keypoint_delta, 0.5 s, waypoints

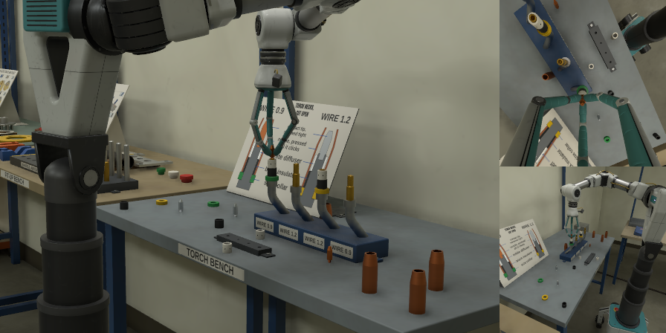R 54 287 1914, 0 100 0, -91 0 41, 6, tips 0 -10 198, 7 4 198, -8 5 198. Base. Camera 482, 0 17 99, 100 -1 0

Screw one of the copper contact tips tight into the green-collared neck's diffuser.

R501498501493500485505500513t500513495i480489491m518488491 B500500500
